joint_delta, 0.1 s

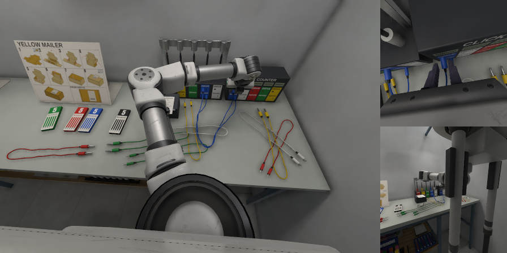R joints -30 96 93 101 114 76 105, 831 -181 95, 50 -1 -87, 0 -100 1, 23. Torso joints 597. Base. Head 4 54. Camera 243 4 579, 59 4 -81, 6 -100 0

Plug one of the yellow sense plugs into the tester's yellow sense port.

R467521472524449522522500 B500500500 E499499
